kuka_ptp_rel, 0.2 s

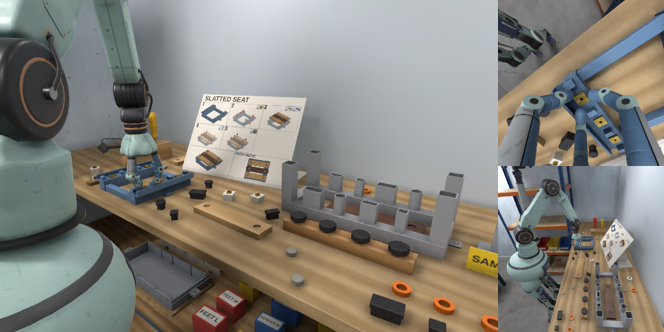R joints -39 35 118 -9 24 22, 325 274 48, 0 0 -100, 90 43 0, 28, tips 0 -22 146, 19 10 146, -20 11 146. Torso joints 307. Base. Camera -114 -463 354, 74 60 -30, 62 -78 -2

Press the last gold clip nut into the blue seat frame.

PTP_REL {A1 -0.01, A2 -0.14, A3 0.02, A4 0.07, A5 0.13, A6 -0.07}
GRIP(28.9)
